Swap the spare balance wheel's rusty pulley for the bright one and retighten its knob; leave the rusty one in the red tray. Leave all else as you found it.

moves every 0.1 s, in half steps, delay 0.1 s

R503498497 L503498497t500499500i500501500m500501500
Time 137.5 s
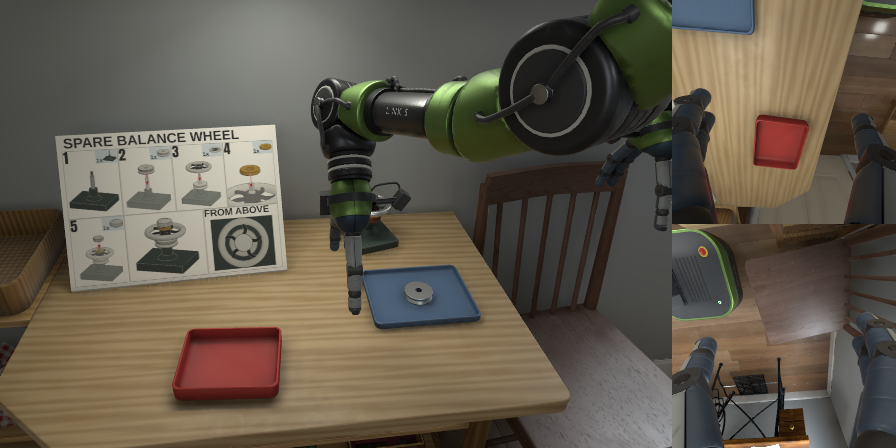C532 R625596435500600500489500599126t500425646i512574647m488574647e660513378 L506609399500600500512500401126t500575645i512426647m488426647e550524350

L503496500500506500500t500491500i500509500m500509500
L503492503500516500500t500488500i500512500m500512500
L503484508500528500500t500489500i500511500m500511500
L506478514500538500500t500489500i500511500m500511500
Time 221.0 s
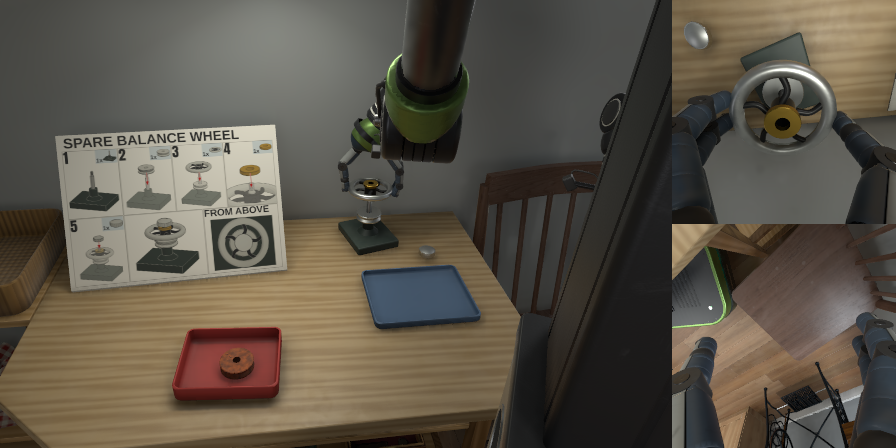C532 R622626444500600500537500593126t500425646i512574647m488574647e626543377 L520623492500600500400500507089t500553645i512446647m488446647e527553405

L501534496
L501534498
L501530496
L501522496
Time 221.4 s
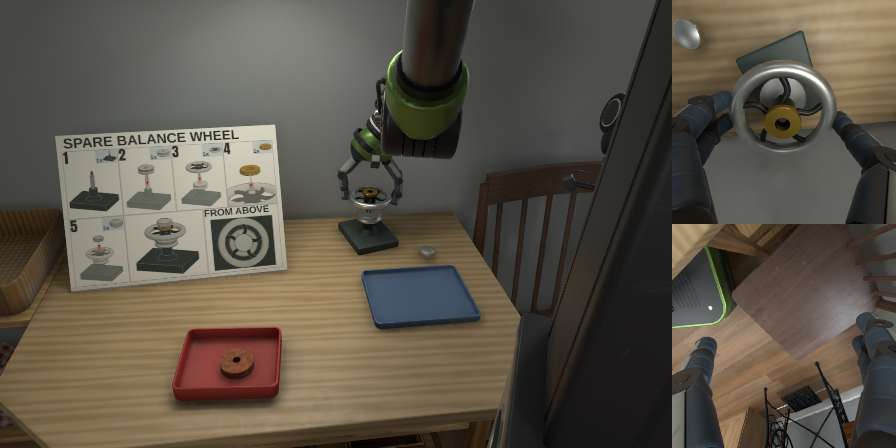C532 R622626444500600500537500593126t500425646i512574647m488574647e626543377 L520629492500600500400500507089t500553645i512446647m488446647e528552407

L501516496t500474498i500523499m500522499
Lt500491500i500508500m500508500
Lt500501500i500499500m500499500
Lt500502500i500498500m500498500
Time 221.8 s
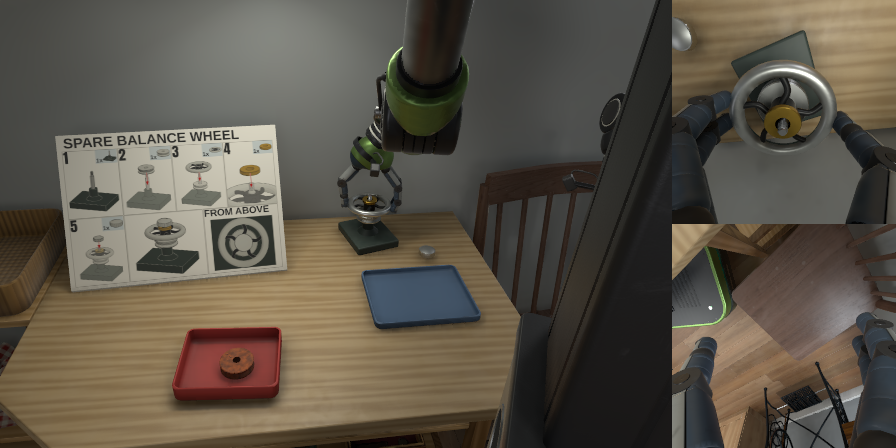C532 R622626444500600500537500593126t500425646i512574647m488574647e626543377 L520632492500600500400500507090t500553645i512446647m488446647e528552408

Lt500503500i500497500m500497500
Lt500503500i500496500m500496500
Lt500512500i500489500m500490500
Lt500510500i500492500m500492500
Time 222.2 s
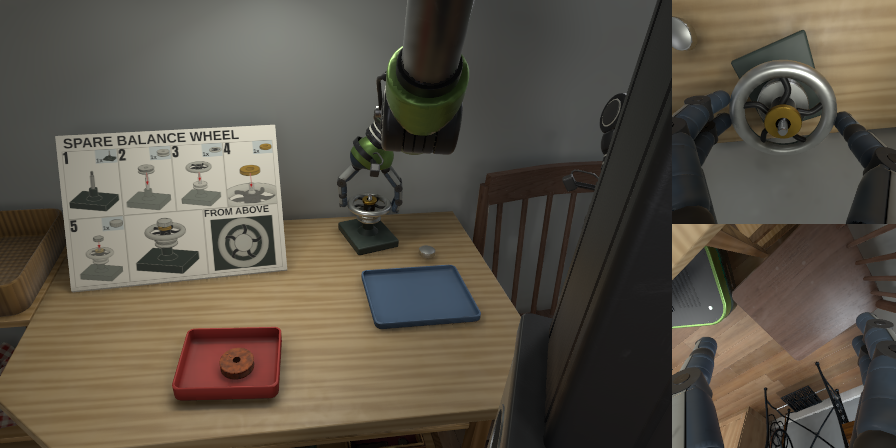C532 R622626444500600500537500593126t500425646i512574647m488574647e626543378 L520632492500600500400500507098t500557645i512442647m488442647e528551408

Lt500507500i500495500m500495500
L501496496
L501490496
L501484498
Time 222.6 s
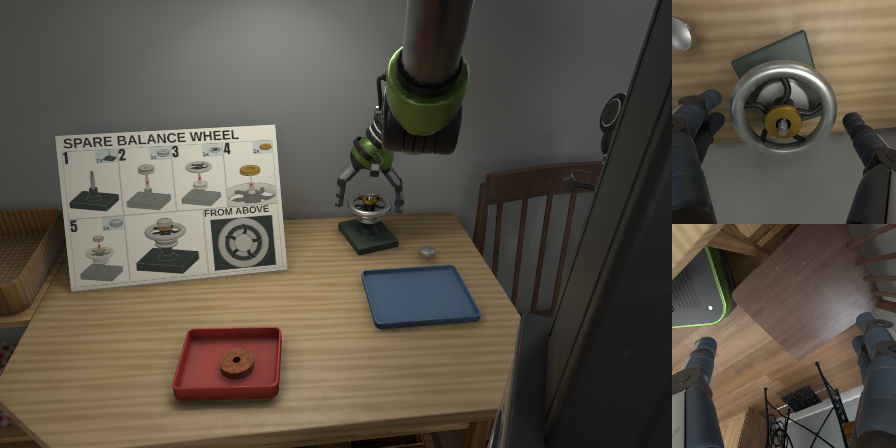C532 R622626444500600500537500593126t500425646i512574647m488574647e626543378 L520632492500600500400500507114t500566645i512435647m488435647e528552407

L501474498
L501464498
L501454496
L502444492t500495500i500504500m500504500
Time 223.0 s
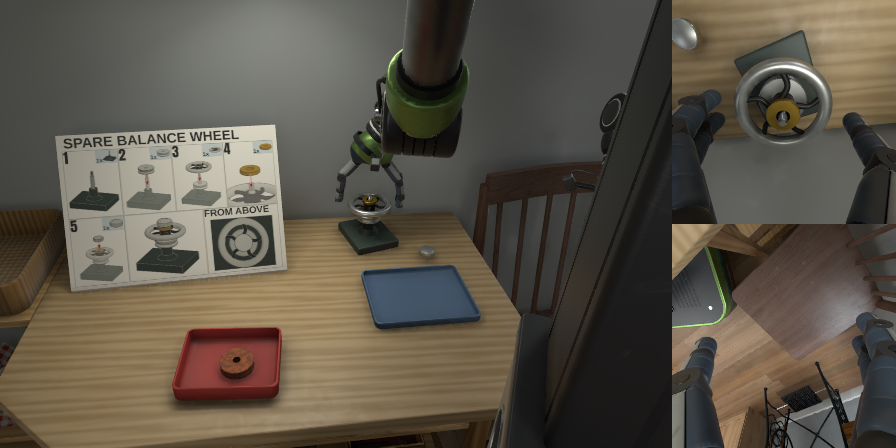C532 R622626444500600500537500593126t500425646i512574647m488574647e626543378 L520627492500600500400500507114t500566645i512435647m488435647e528553406

L506436470500504500500t500487500i500512500m500512500
L513432443
L534438418500508500500t500488500i500511500m500511500
L558448406500508500500t500488500i500512500m500511500
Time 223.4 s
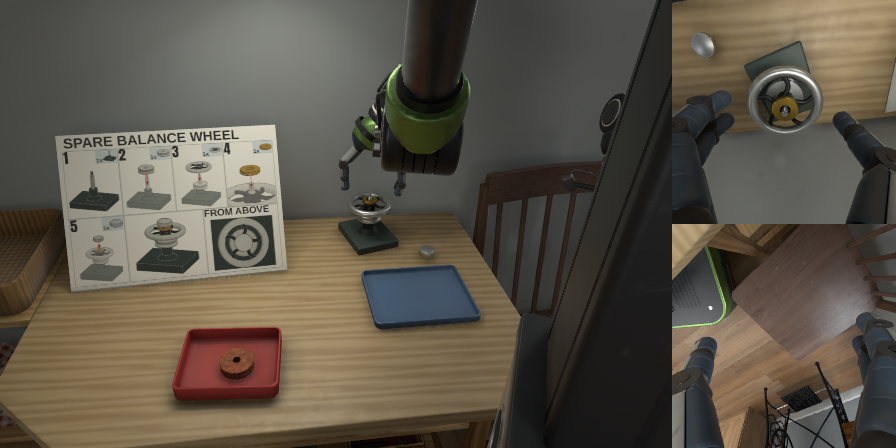C532 R622626444500600500537500593126t500425646i512574647m488574647e626543378 L521618486500600500400500509090t500554645i512446647m488447647e527558397

L583472412500510500500t500488500i500512500m500512500
L602500428498510499500t500488500i500512500m500512500
L608534452498510499500t500488500i500512500m500512500
L606562476498510499500t500489500i500512500m500512500
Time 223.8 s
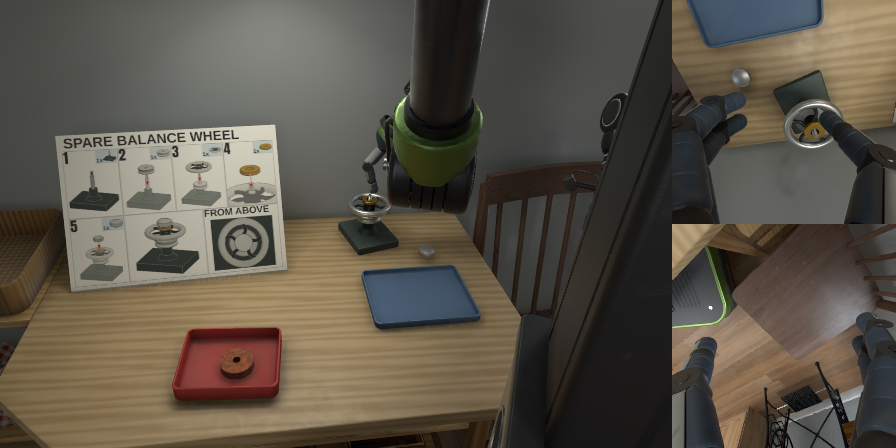C532 R622626443500600500537500593126t500425646i512574647m488574647e626543378 L536616474500600500401500515062t500540645i512460647m488460647e531562387

L590588495500508500500t500492499i500506499m500506499
L573602507500508500500t500498500i500502500m500502500
L553604512500510500500t500494499i500505499m500505499
L535598509501510498500t500484496i500513498m500513498
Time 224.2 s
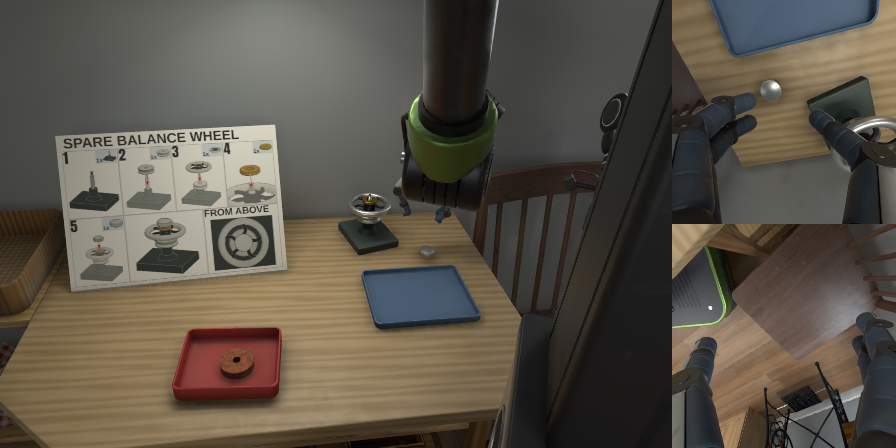C532 R622626444500600500537500593126t500425646i512574647m488574647e626543378 L548631474499600500402499519048t500532645i512467646m488467646e536560391

L521578508501508498500t500497500i500503500m500503500
L512556503501506498500t500504501i500499501m500499501
L506532502m500495501
L502514499
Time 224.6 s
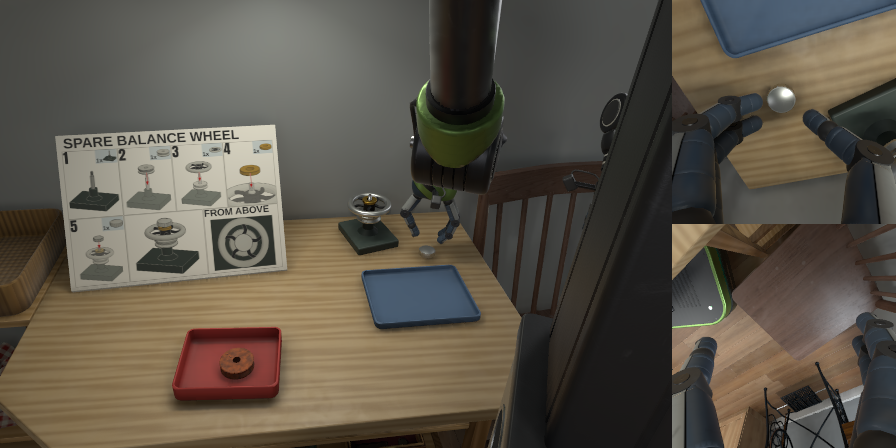C532 R622626444500600500537500593126t500425646i512574647m488574647e626543378 L551642475500600499403500523042t500530645i512471647m488471646e538558395

L501504498502502501500
Li500499500
hold
hold
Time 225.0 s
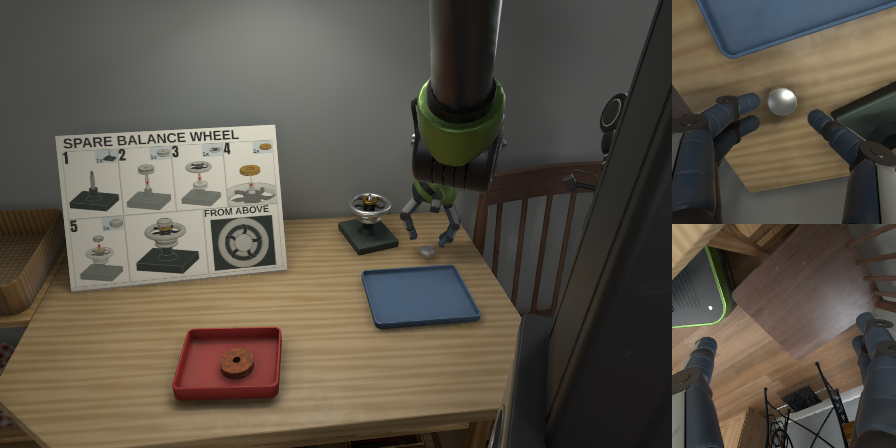C532 R622626444500600500537500593126t500425646i512574647m488574647e626543378 L551643475500600500403500524045t500531645i512469647m488469646e538558395

hold
hold
L498498499
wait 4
L501502498
L501508498
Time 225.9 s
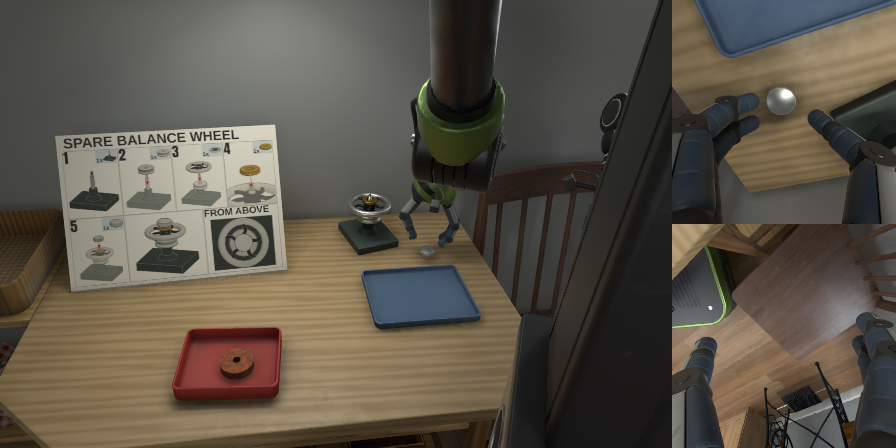C532 R622626444500600500537500593126t500425646i512574647m488574647e626543378 L551643476500600500403500524045t500531645i512469647m488469646e538558395

L501518498
L501526498
L501534496
L501538498t500496500i500504500m500504500
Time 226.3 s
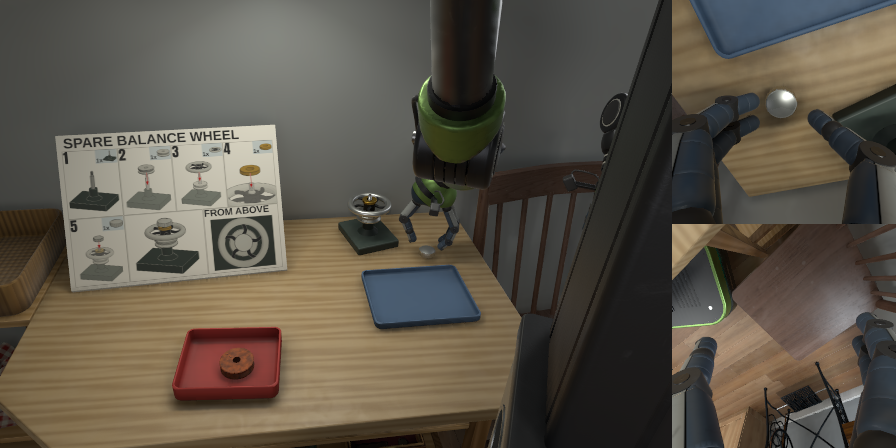C532 R622626444500600500537500593126t500425646i512574647m488574647e626543378 L551646476500600500403500524045t500531645i512469647m488469646e539556397

L501532498t500488500i500512500m500512500
L499522498i500512500
L501510498t500489500i500512500m500512500
Lt500495498i500505498m500504499
